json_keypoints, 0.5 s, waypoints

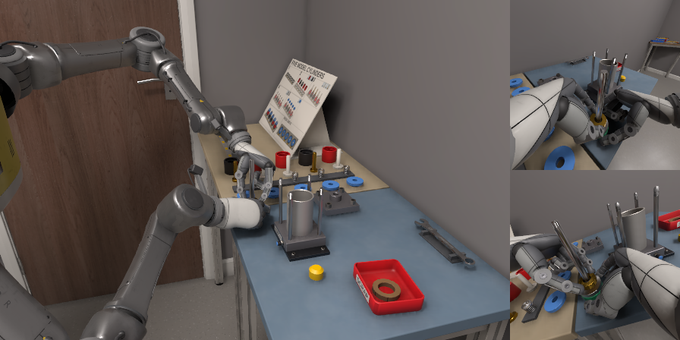R 618 51 16, 31 75 -58, 92 -39 0, 26, tips 14 21 134, 17 78 135, 7 48 68, -11 47 60. L 623 59 49, -31 -53 -79, -86 51 -1, 15, tips 15 -29 134, 17 -72 135, 7 -49 67, -11 -47 60. Base. Camera 444 -741 500, 21 89 -42, 97 -24 -2
{"right": {"points": [580.8, -39.3, 85.6, 596.9, 59.5, 15.5, 639.7, 41.6, 15.5], "thumb": [13.7, 20.6, 133.6], "index": [17.0, 78.1, 135.3], "middle": [7.2, 48.4, 67.5], "ring": [-10.6, 46.8, 60.3]}, "left": {"points": [660.0, 123.6, 143.4, 607.3, 68.5, 49.0, 637.8, 50.4, 49.2], "thumb": [15.0, -28.8, 134.2], "index": [16.6, -72.3, 135.2], "middle": [7.1, -48.6, 67.5], "ring": [-10.7, -46.9, 60.2]}, "base": [0.0, 0.0, 0.000]}

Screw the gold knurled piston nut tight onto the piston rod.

{"right": {"points": [581.2, -38.7, 84.2, 604.1, 57.0, 13.8, 633.0, 45.0, 13.9], "thumb": [16.6, 45.2, 127.7], "index": [19.9, 51.7, 127.7], "middle": [7.2, 48.4, 67.4], "ring": [-10.6, 46.9, 60.3]}, "left": {"points": [662.9, 119.5, 143.5, 613.6, 63.7, 48.9, 630.2, 52.5, 48.9], "thumb": [16.0, -51.1, 127.4], "index": [19.5, -51.4, 128.4], "middle": [7.1, -47.8, 68.1], "ring": [-10.7, -47.0, 60.2]}}
